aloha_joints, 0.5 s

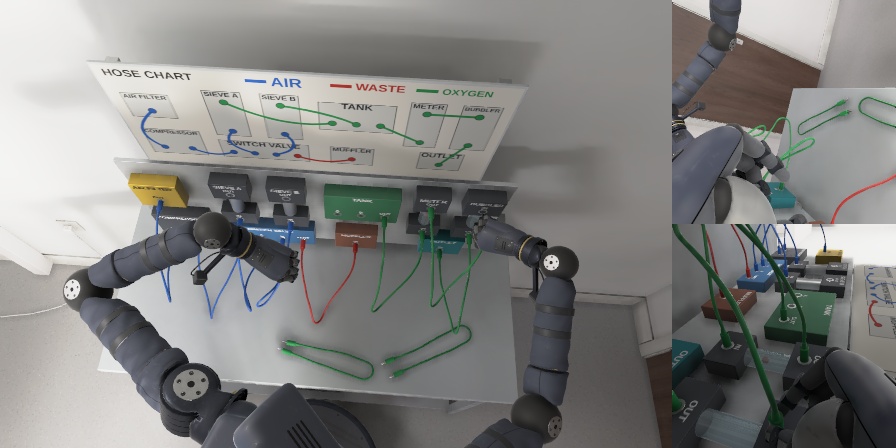R joints 71 31 -44 63 102 -71 -113, 715 -145 356, 71 33 -63, -43 90 0, 1, tips 15 35 124, 16 57 125, 7 45 63, -10 43 56, -22 42 51. L joints 63 78 -42 128 115 -70 -59, 403 223 371, 41 -8 -91, 18 98 -1, 19, tips 15 -23 124, 15 -71 126, 6 -43 74, -10 -40 66, -22 -39 59. Torso joints 817. Base. Camera 116 -62 1442, 37 20 -91, 46 -89 -1
[1.094, 1.356, -0.726, 2.226, 2.010, -1.217, -1.035, 0.20, 0.015, -0.023, 0.124, 0.015, -0.071, 0.126, 0.006, -0.043, 0.074, -0.010, -0.040, 0.066, -0.022, -0.039, 0.059, 1.239, 0.534, -0.775, 1.101, 1.774, -1.235, -1.973, 0.01, 0.015, 0.035, 0.124, 0.016, 0.057, 0.125, 0.007, 0.045, 0.063, -0.010, 0.043, 0.056, -0.022, 0.042, 0.051, 0.817, 0.000, 0.000, 0.000]

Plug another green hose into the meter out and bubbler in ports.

[1.094, 1.356, -0.726, 2.227, 2.011, -1.216, -1.035, 0.20, 0.015, -0.023, 0.125, 0.015, -0.071, 0.126, 0.006, -0.044, 0.074, -0.010, -0.040, 0.066, -0.021, -0.039, 0.059, 1.252, 0.517, -0.776, 1.071, 1.772, -1.240, -1.984, 0.00, 0.019, 0.064, 0.111, 0.022, 0.027, 0.109, 0.006, 0.045, 0.062, -0.010, 0.043, 0.056, -0.021, 0.041, 0.051, 0.817, 0.000, 0.000, 0.000]
